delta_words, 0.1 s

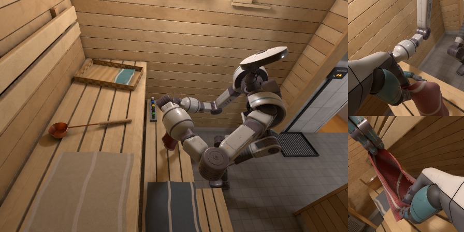R 141 1047 945, 53 39 -75, -82 0 -58, 0, tips 21 44 154, 30 64 155, 6 61 154. L 86 881 880, 1 100 0, -39 0 -92, 0, tips 21 -47 154, 30 -66 156, 6 -64 154. Base. Camera 1230, 8 69 72, 99 -11 0

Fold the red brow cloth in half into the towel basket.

R up 4 away 7 tipaway 1 cw 2 tipleft 1t501513496i499490496m500497499 L left 1 ccw 7t501487496i499512496m500501500 B500500500
